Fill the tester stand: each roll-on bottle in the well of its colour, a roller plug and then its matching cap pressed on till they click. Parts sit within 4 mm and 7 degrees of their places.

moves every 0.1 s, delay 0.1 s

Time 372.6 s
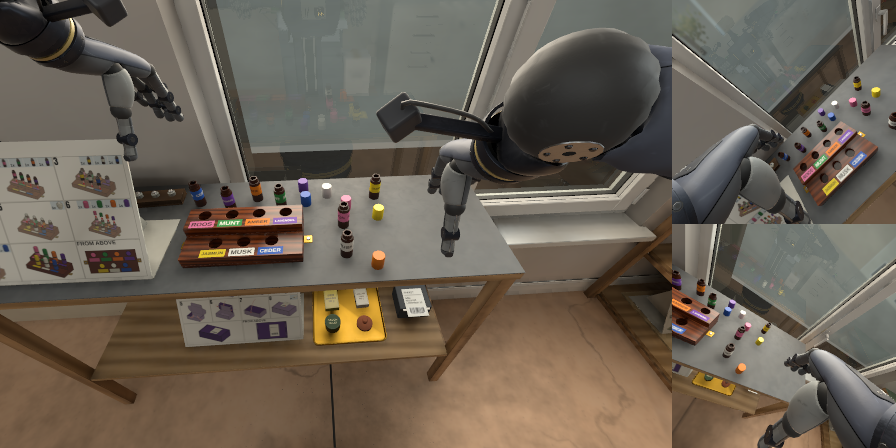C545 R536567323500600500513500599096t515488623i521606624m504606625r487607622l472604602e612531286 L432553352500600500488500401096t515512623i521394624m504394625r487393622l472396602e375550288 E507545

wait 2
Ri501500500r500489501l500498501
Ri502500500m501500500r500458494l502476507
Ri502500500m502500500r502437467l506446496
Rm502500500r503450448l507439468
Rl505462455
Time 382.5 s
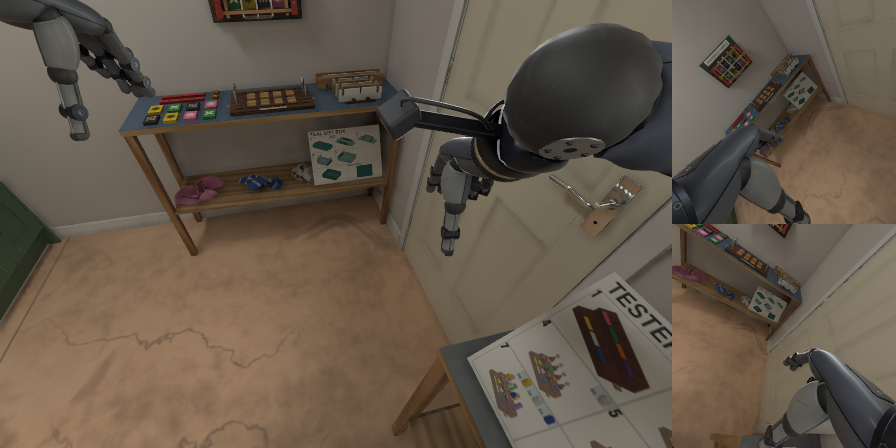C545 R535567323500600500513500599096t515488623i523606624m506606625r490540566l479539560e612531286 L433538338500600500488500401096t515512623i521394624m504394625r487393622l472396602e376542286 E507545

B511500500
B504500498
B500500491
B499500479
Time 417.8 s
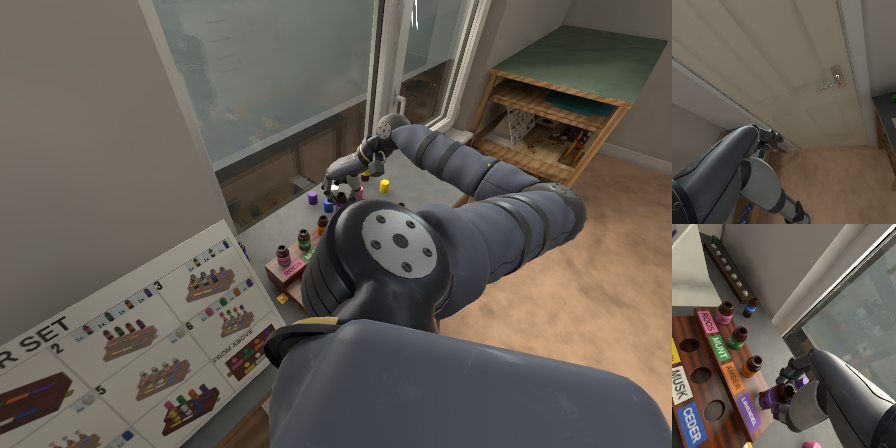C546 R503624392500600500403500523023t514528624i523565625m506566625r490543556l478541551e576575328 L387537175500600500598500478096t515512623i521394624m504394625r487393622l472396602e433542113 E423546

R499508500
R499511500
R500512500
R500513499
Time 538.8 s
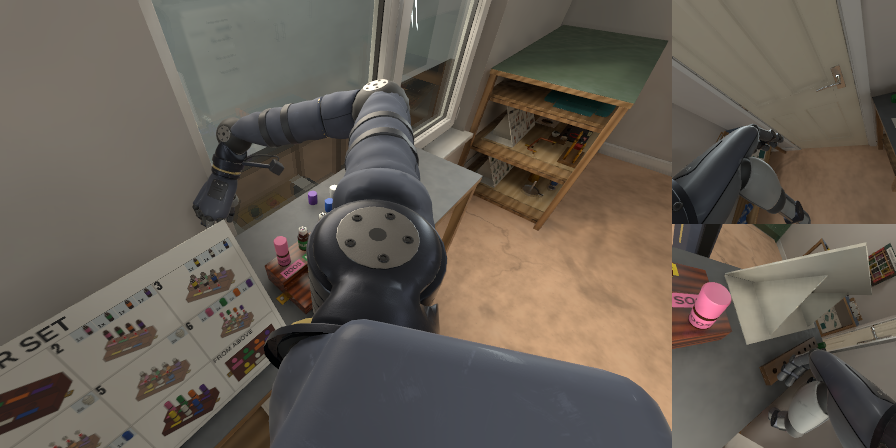C546 R430628370475596517477511403039t515520624i524574625m506574625r490540566l479539560e517555370 L387537175500600500598500478096t515512623i521394624m504394625r487393622l472396602e433542113 E423546

R463500462502497501500e466496501 Le500501500
R463499461501497501500e463494499
R463499462501498501500
R464501461502498501500
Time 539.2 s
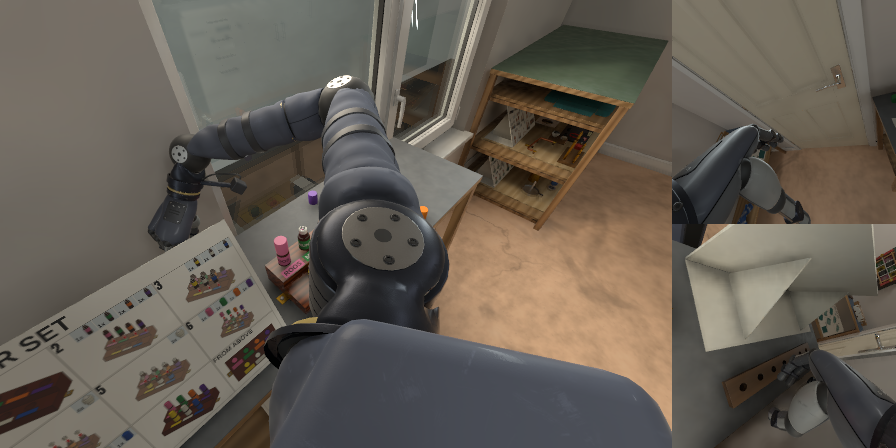C546 R412628351473595518481513403039t515520624i524574625m506574625r490540566l479539560e498553370 L387537175500600500598500478096t515512623i521394624m504394625r487393622l472396602e433542113 E423546

R464501461502497501500
R463501461501497501500
R463502462501497501500e456498486
R463503462502497501500e457497484
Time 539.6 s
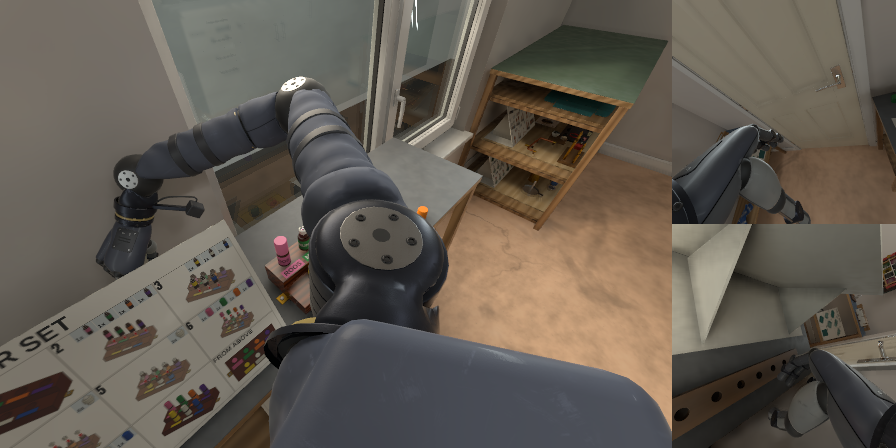C546 R398628336472594519485515402039t515520624i524574625m506574625r490540566l479539560e484553367 L387537175500600500598500478096t515512623i521394624m504394625r487393622l472396602e433542113 E423546

R463503462502497501500e458497481
R463504462502497502500e457501478
R464506462502497502500e459502475
R465508462501498501500
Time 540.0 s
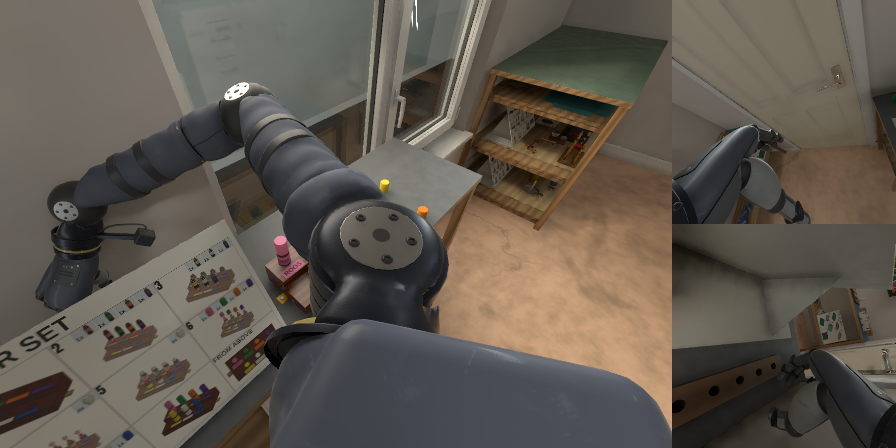C546 R380630317470593521489518402039t515520624i524574625m506574625r490540566l479539560e461553356 L387538175500600500598500478096t515512623i521394624m504394625r487393622l472396602e433542113 E423546

R465510463501498501500
R467512465502497501500
R474514472
R482515481501498502500
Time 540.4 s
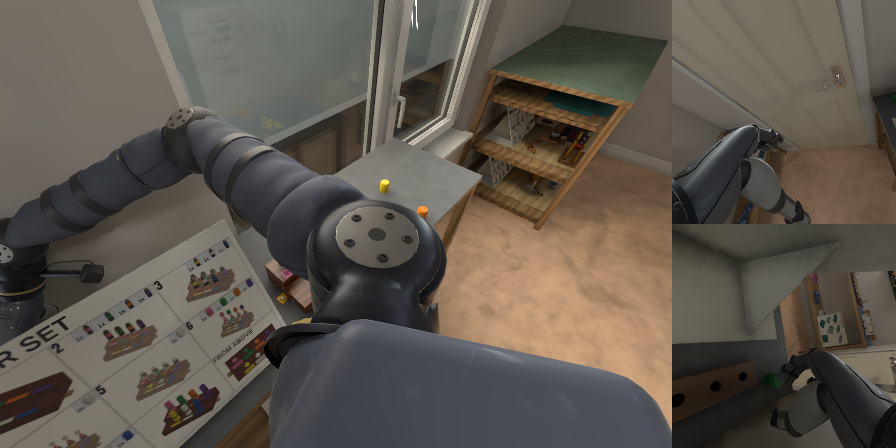C546 R365635302469592522493520402039t515520624i524574625m506574625r490540566l479539560e446558342 L387537175500600500598500478096t515512623i521394624m504394625r487393622l472396602e433542113 E423546

R491512491e491507489
R498508498e495503495
hold
hold
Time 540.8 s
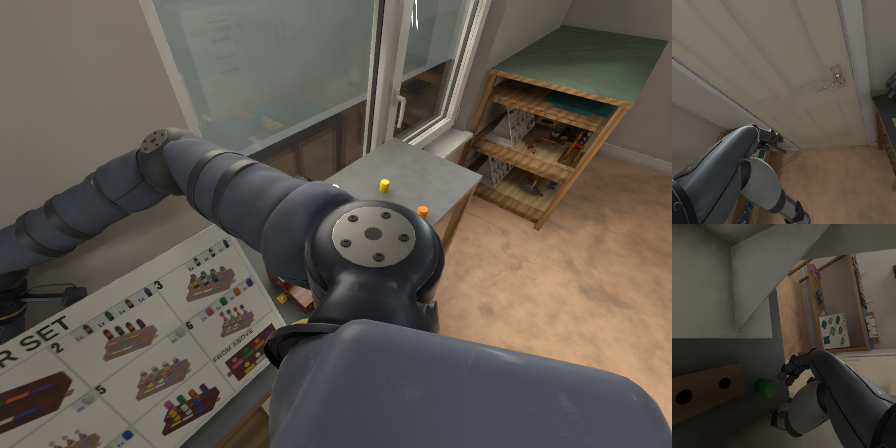C546 R361639298467592522494521402039t515520624i524574625m506574625r490540566l479539560e443560339 L387537175500600500598500478096t515512623i521394624m504394625r487393622l472396602e433542113 E423546

R500500500
hold
hold
hold
R499509499t500504500i500496500m500495500
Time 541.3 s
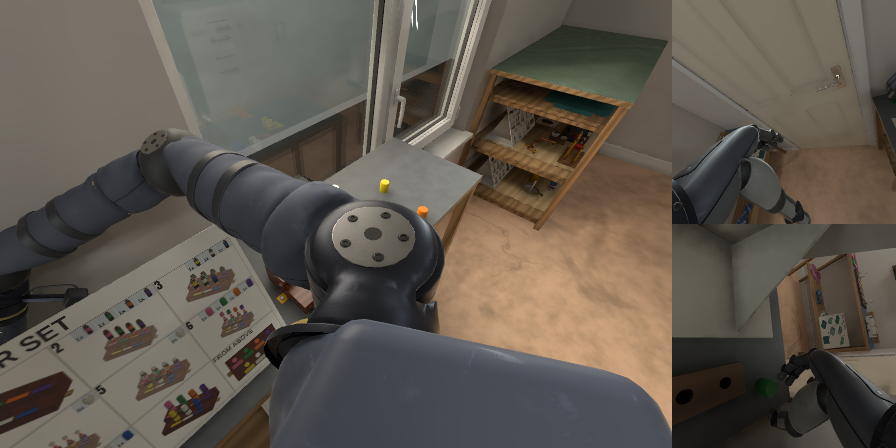C546 R361639298467592522494521402039t515520624i524574625m506574625r490540566l479539560e444560339 L387537175500600500598500478096t515512623i521394624m504394625r487393622l472396602e433542113 E423546

R498518497
R498520497t500504500i500496500m500495500
R498517499t500504500i500496500m500495500
R499512500500500500500i500496500m500495500
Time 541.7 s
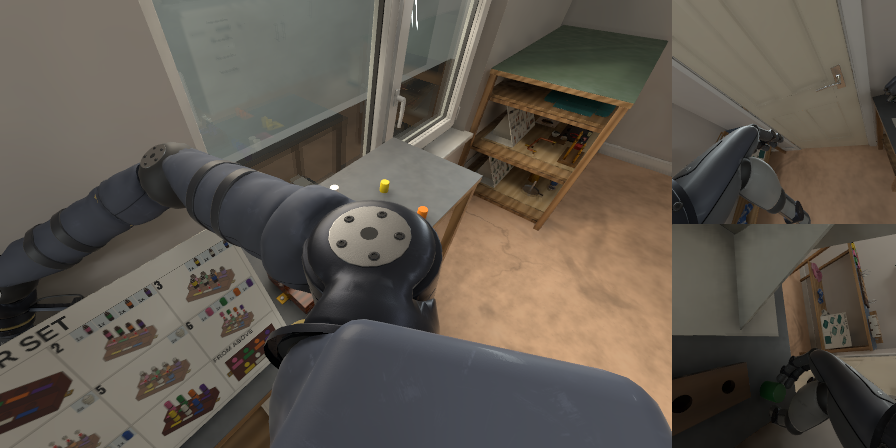C546 R361647298467592522494521402029t515524624i524569625m506568625r490540566l479539560e442565337 L387537175500600500598500478096t515512623i521394624m504394625r487393622l472396602e433542113 E423546

R500507500t500504500i500496500m500495500
Rt500499500i500496500m500498500
Rt500503499i499500500
Rt501509498i499499499m500498498r500501498l500501498
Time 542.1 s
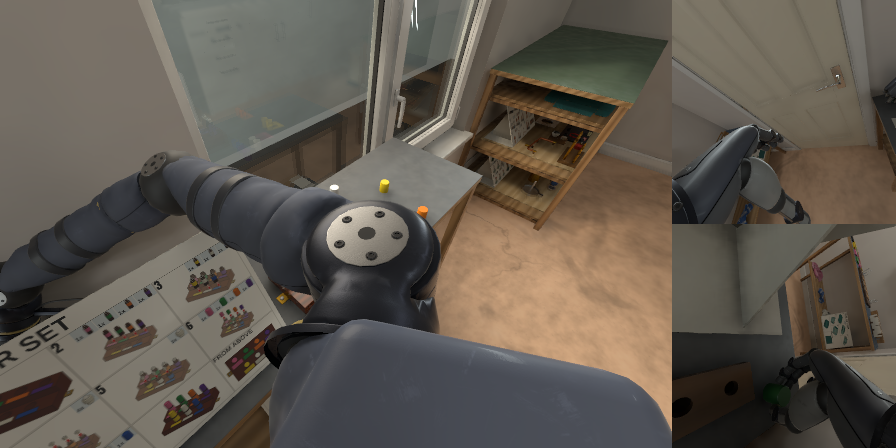C546 R360648297467592522494521402026t515524624i524566625m506564625r490540566l479539560e442567336 L387537175500600500598500478096t515512623i521394624m504394625r487393622l472396602e433542113 E423546

Rt501514497i499497499m500496498r500500497l501500497
R500501500i500495499m500495498r500500497l501501497
Rr500500497l501501497
R500499500r500500497
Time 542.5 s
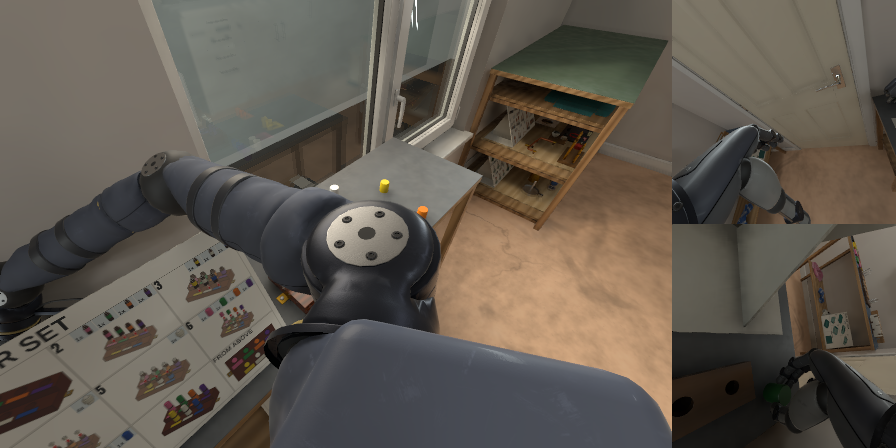C546 R360649298467592522494521402023t515527624i524566625m506564625r490540563l479540557e442567336 L387537175500600500598500478096t515512623i521394624m504394625r487393622l472396602e433542113 E423546

R500489500m500494498r500500497l500500498
R501477501r500500497l500500498e502481506
R504462504500501500500
R509454509r500501497l500501498
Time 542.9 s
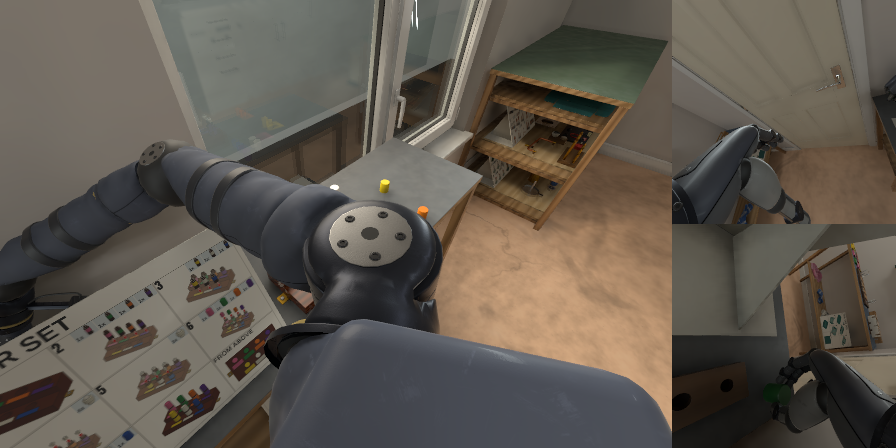C546 R361640298467592522493521402023t515527624i524566625m506565625r490540559l479540554e444560339 L387538175500600500598500478096t515512623i521394624m504394625r487393622l472396602e433542113 E423546

R515453515500501500500
R520456521500501500500e524472525
R525461526499501500500r499501499l500501498e530474527
R529467530499501499500
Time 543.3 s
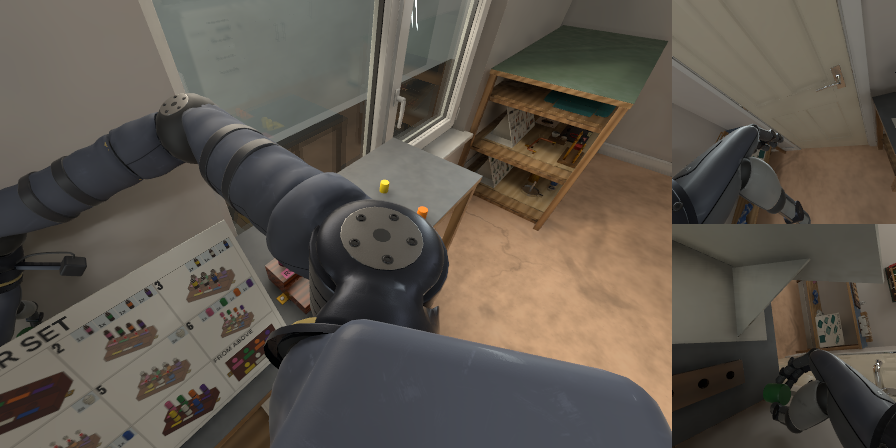C546 R368623305467592522492521403023t515527624i524566625m506565625r490541557l479541552e450551347 L387538175500600500598500478096t515512623i521394624m504394625r487393622l472396602e433542113 E423546

R532474533500501499500
R534479535500502499500i499494498r500502499
R535486537
R536492537500501500500e544497521
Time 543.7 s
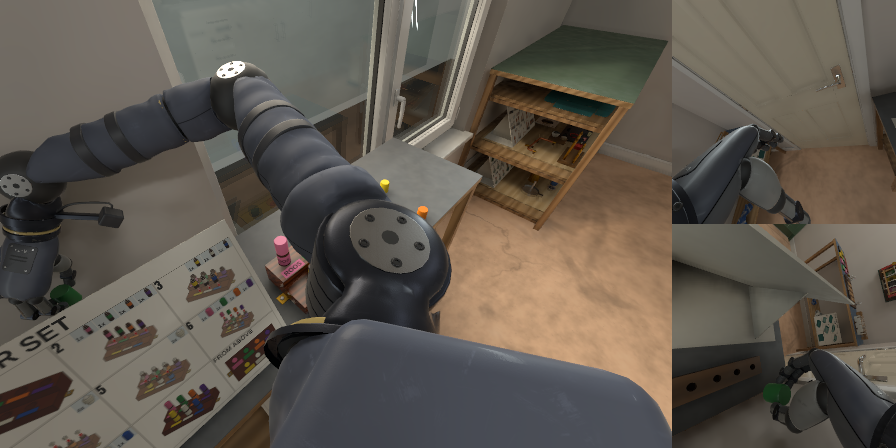C546 R384611322468592522490520403023t515527624i524566625m506564625r490543556l478542551e471545361 L387537175500600500598500478096t515512623i521394624m504394625r487393622l472396602e433542113 E423546

R537497537500501500500
R538499537
R538500538500501499500
R538500538500502499500
